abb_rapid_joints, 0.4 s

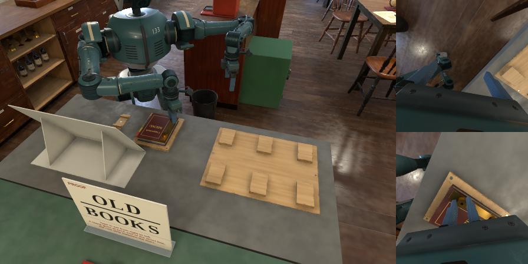R joints 83 9 -91 95 -97 89 166, 396 40 46, 0 0 -100, 98 18 0, 21. L joints 84 84 -73 127 96 -99 -62, 330 349 139, -1 0 -100, 97 -26 -1, 110. Torso joints 348. Base. Camera 1318 -189 820, -69 27 -67, 35 94 1
T_ROB_R: MoveAbsJ [83.0,9.0,-90.5,95.3,-97.0,89.3,165.9], vmax, fine, tool0;
T_ROB_R: g_MoveTo 21.0;
T_ROB_L: MoveAbsJ [83.8,84.1,-73.4,126.6,96.1,-99.3,-62.2], vmax, fine, tool0;
T_ROB_L: g_MoveTo 109.6;
Set_torso [348.3];
Set_base [0.0,0.0,0.0];

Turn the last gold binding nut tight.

T_ROB_R: MoveAbsJ [83.3,9.1,-90.9,95.6,-96.8,89.0,155.7], vmax, fine, tool0;
T_ROB_R: g_MoveTo 31.0;
T_ROB_L: MoveAbsJ [83.8,84.1,-73.4,126.7,96.1,-99.3,-62.2], vmax, fine, tool0;
Set_base [0.0,-0.1,0.0];
